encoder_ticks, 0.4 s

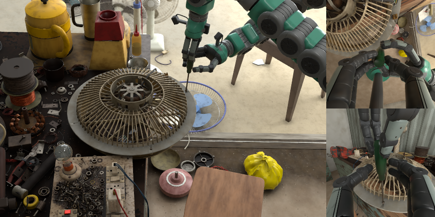R joints 29 18 -18 24 128 31 -62, 773 -59 183, 50 86 1, 86 -50 6, 31, tips 0 -24 146, 12 24 147, -12 24 147. L joints -33 24 7 -3 -6 38 103, 774 -56 227, 7 1 -100, -6 -100 -1, 11, tips 0 14 145, 12 -14 146, -12 -14 146. Camera 435 1195 1163, 24 -70 -67, -94 -35 3
2376,2251,1839,2322,3505,2403,1343,31,0,-24,146,12,24,147,-12,24,147,1673,2323,2131,2015,1975,2484,3216,11,0,14,145,12,-14,146,-12,-14,146

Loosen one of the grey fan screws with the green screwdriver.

2377,2251,1839,2322,3504,2403,1344,31,0,-24,146,12,24,147,-12,23,147,1769,2330,2075,2007,2019,2494,3786,0,0,-12,132,12,6,137,-12,8,136
